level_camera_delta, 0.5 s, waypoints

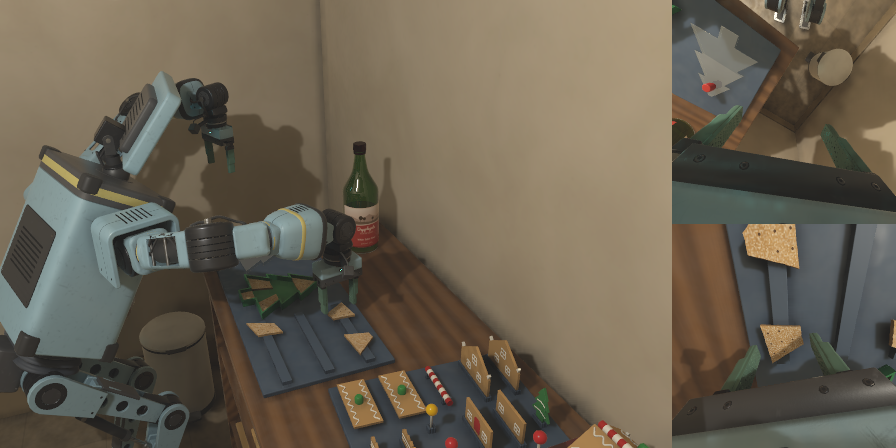R -21 803 1222, 0 100 -1, -86 0 -51, 70. L -372 610 1715, 0 100 0, -65 0 76, 110. Base. Camera 855, -1 43 90, 100 3 0

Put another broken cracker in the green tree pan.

R501516500 L500500500 B499500500
